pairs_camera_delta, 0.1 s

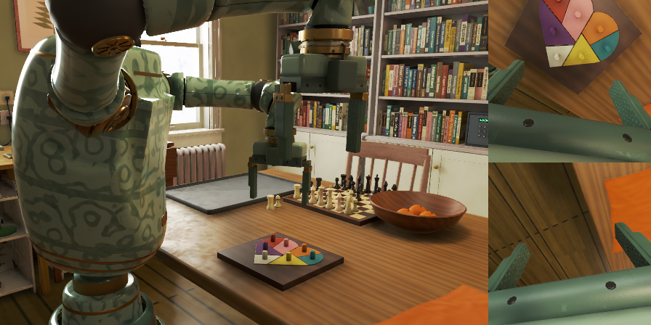R 105 -22 574, -1 98 19, 86 -9 50, 110. L 77 74 940, -1 98 20, 92 8 -38, 110. Base. Camera 420, 1 -98 -20

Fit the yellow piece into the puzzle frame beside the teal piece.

done
